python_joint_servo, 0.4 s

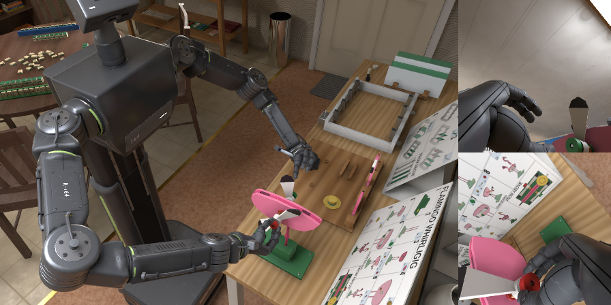R joints 82 44 -112 97 139 -13 82, 537 -27 219, 3 100 0, 46 -1 -89, 17, tips 13 22 104, 20 51 106, 5 53 105, -9 36 47, -18 35 43. L joints 36 47 -70 68 32 73 63, 519 183 221, 22 -97 0, -44 -10 -89, 36, tips 13 -15 105, 20 -64 106, 5 -64 106, -8 -34 55, -18 -33 50. Torso joints 827. Base. Camera 733 -494 981, -41 59 -70, 84 53 -4
right.servo_j([1.426, 0.763, -1.946, 1.689, 2.427, -0.220, 1.425])
right.gripper.move(0.017)
right.move_thumb(0.013, 0.022, 0.104)
right.move_index(0.020, 0.051, 0.106)
right.move_middle(0.005, 0.053, 0.105)
right.move_ring(-0.009, 0.036, 0.047)
right.move_little(-0.018, 0.035, 0.043)
left.servo_j([0.633, 0.812, -1.228, 1.181, 0.566, 1.277, 1.107])
left.gripper.move(0.036)
left.move_thumb(0.013, -0.015, 0.105)
left.move_index(0.020, -0.064, 0.106)
left.move_middle(0.005, -0.064, 0.106)
left.move_ring(-0.008, -0.034, 0.055)
left.move_little(-0.018, -0.033, 0.050)
torso.move(0.827)
base.move(0.000, 0.000, 0.000)

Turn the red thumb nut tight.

right.servo_j([1.420, 0.762, -1.940, 1.684, 2.427, -0.224, 1.420])
right.gripper.move(0.022)
right.move_thumb(0.012, 0.019, 0.105)
right.move_index(0.020, 0.054, 0.106)
right.move_middle(0.005, 0.056, 0.106)
right.move_ring(-0.009, 0.035, 0.047)
right.move_little(-0.017, 0.034, 0.043)
left.move_thumb(0.014, -0.015, 0.105)
left.move_index(0.020, -0.063, 0.105)
left.move_little(-0.017, -0.033, 0.049)
